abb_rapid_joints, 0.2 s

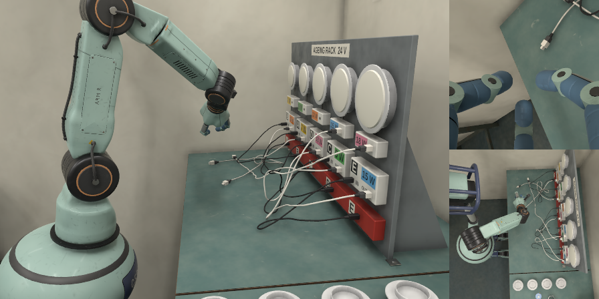R joints -27 -4 124 -117 -50 -127, 278 346 989, -10 78 -61, 29 -57 -77, 26, tips 0 -21 146, 18 10 147, -18 10 147. Torso joints 128. Base. Camera 250 -815 1252, 6 96 -29, 100 -7 -4
MoveAbsJ [-26.8,-3.8,123.8,-116.8,-50.3,-127.5], vmax, fine, tool0;
g_MoveTo 25.6;
Set_thumb [0.0,-20.8,146.5];
Set_index [18.3,10.2,146.9];
Set_middle [-18.0,10.1,146.7];
Set_torso [128.0];
Set_base [0.0,0.0,0.0];

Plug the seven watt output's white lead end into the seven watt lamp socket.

MoveAbsJ [-27.8,3.6,114.9,-124.9,-60.5,-128.8], vmax, fine, tool0;
g_MoveTo 25.8;
Set_thumb [0.0,-20.9,146.4];
Set_index [18.6,10.3,147.0];
Set_middle [-18.2,10.3,146.9];
Set_base [-0.1,0.0,0.0];
